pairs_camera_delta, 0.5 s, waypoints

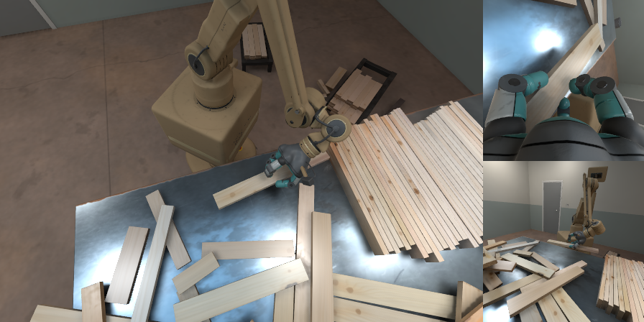R 96 39 642, -70 57 43, -66 -75 -6, 40, tips 0 -36 119, 18 10 113, -31 18 119. Camera 717, 1 -43 -90

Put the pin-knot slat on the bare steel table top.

position x=-42 y=+35 z=+66 rotation rx=+0.2 ry=+3.2 rz=+7.2 grip=-15 thumb thumb_x=+0 thumb_y=+12 thumb_z=-5 index index_x=+0 index_y=+0 index_z=+0 middle middle_x=+14 middle_y=-9 middle_z=-7
